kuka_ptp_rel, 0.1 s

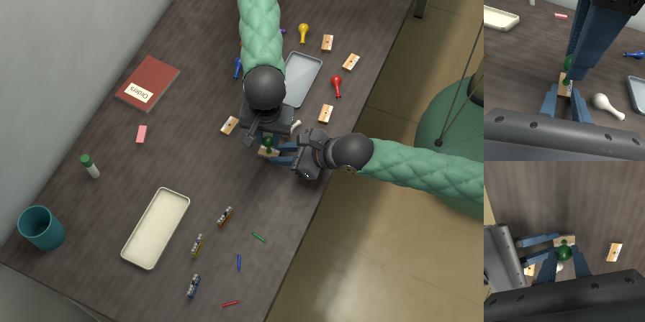R joints -27 103 25 109 99 -83 -164, 640 -605 853, 0 0 -100, 15 -99 0, 27. L joints 85 -12 -95 77 -93 28 -2, 641 -580 799, 0 -84 -55, -100 0 0, 24. Torso joints 463. Camera 1245 -334 2022, -40 -23 -88, -37 93 -8

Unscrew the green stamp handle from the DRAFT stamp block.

R: GRIP(41.8)
L: GRIP(1.4)
